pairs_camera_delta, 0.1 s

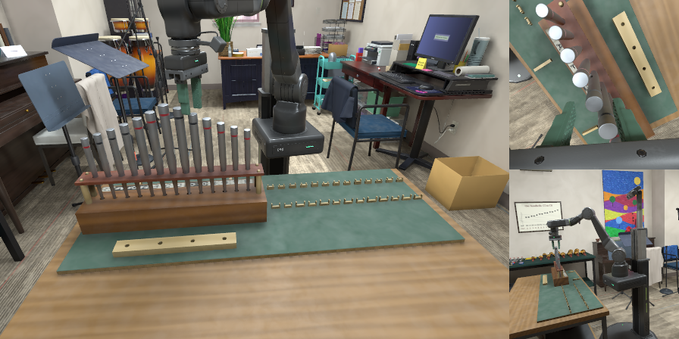R -154 -155 709, 0 88 48, -34 45 -83, 45. Base. Camera 541, 0 -88 -48

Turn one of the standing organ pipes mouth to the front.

position x=-1 y=+18 z=+11 rotation rx=-0.2 ry=+0.2 rz=+0.1 | base forward=+0 left=+0 turn_left=+0.0
